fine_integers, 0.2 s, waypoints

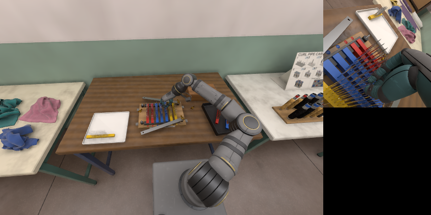R 478 93 98, 6 5 -100, -7 100 4, 4, tips 13 29 104, 17 46 106, 3 46 105. Base. Head -4 50. Camera 17 153 636, 64 -5 -77, -7 -100 0
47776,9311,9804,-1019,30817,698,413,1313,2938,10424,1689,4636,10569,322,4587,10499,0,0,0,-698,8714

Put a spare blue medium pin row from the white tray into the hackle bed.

47861,9328,9567,-1155,30768,682,0,1407,4147,9991,1661,3771,10245,358,4116,10285,-34,11,2,-712,8706
